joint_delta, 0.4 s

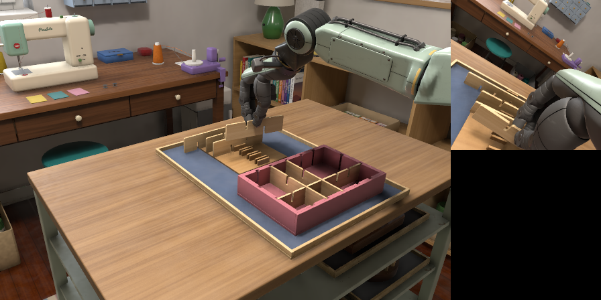R joints 2 19 80 -14 -59 21, 727 -47 973, 7 -2 -100, 94 -34 8, 0, tips 20 47 148, 32 64 149, 10 65 149, -14 51 68. Torso joints 836. Base. Camera 162 652 1330, 61 -65 -44, -72 -69 2

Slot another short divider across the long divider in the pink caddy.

R433449577310339820500t503527487i496487494m497487493r500500500 B500500500
